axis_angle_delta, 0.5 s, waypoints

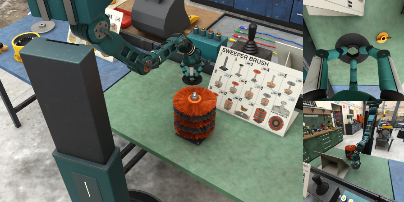R 571 -207 115, 0 0 -100, -70 72 0, 36, tips 0 -26 150, 22 13 150, -23 14 151. Base. Camera -794 -607 1217, 68 32 -66, 36 -93 -7

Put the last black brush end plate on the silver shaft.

position: -7.1 -2.1 10.9; rotation: 0.06 -0.15 -0.99 3.3; gripper: 2.1; thumb: 0.0 2.8 -1.4; index: -3.3 -1.9 -2.3; middle: 3.4 -2.0 -2.3
